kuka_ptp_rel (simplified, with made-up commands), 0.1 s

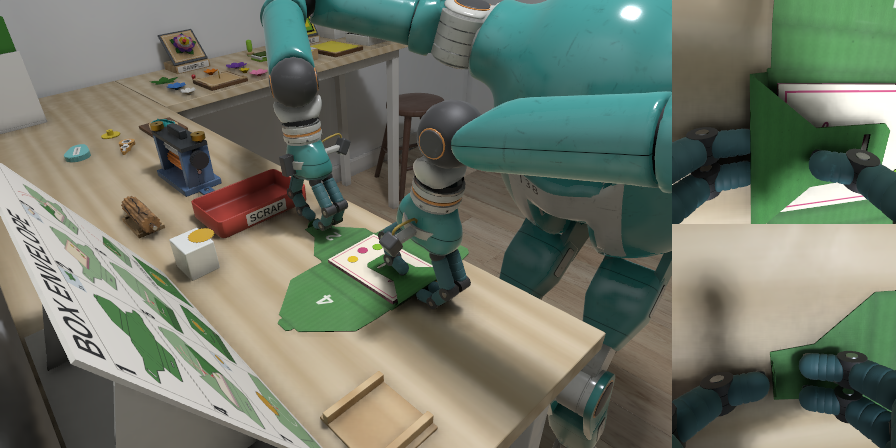R joints 121 89 -97 123 99 -67 -33, 444 -245 6, 1 11 -99, 0 99 11, 18, tips 0 -18 129, 12 18 131, -12 17 130. L joints 123 46 -88 108 -85 66 -3, 450 -24 6, 1 -20 -98, 0 -98 20, 32, tips 0 24 127, 12 -25 130, -12 -25 130. Torso joints 350. Base. Camera 844 329 436, -52 -68 -53, -77 64 -7

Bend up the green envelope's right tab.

R: GRIP(18.3)
L: GRIP(28.0)
